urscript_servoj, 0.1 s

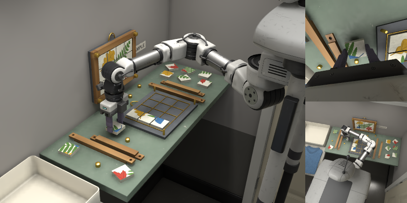R joints 25 95 -92 102 -86 87 -107, 696 225 39, 0 1 -100, 7 -100 -1, 53. Torso joints 616. Base. Camera -57 1033 827, 50 -69 -53, -81 -59 2
servoj([0.4370, 1.6538, -1.5985, 1.7851, -1.4966, 1.5157, -1.8650])
rq_move(133)
set_torso([0.616])
set_base([0.000, 0.000, 0.0000])

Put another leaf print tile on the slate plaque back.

servoj([0.5120, 1.6967, -1.5581, 1.8629, -1.4427, 1.5423, -1.6684])
rq_move(156)
